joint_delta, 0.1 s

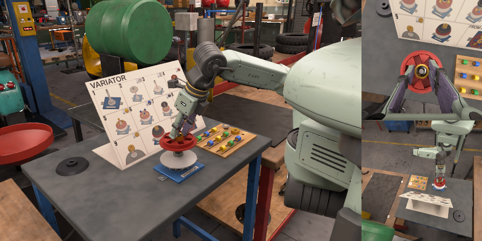R joints 60 100 -54 130 -79 95 55, 618 67 136, 40 14 -91, 33 -94 0, 33. Torso joints 569. Camera 11 487 500, 74 -53 -41, -59 -81 -3

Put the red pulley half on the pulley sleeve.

R506485478522479487507488
